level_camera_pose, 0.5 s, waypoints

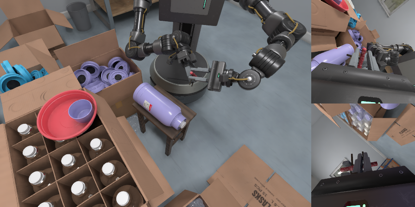R 155 566 511, 21 38 -90, 43 79 43, 4. L 150 510 496, -88 25 41, 22 -56 80, 24. Camera 1277, -1 83 56, 100 1 0
R539641378521538410543579543004 L537627374412525541522444580024

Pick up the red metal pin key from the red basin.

R539641378521538410543579543016 L537627374412525541522445580000
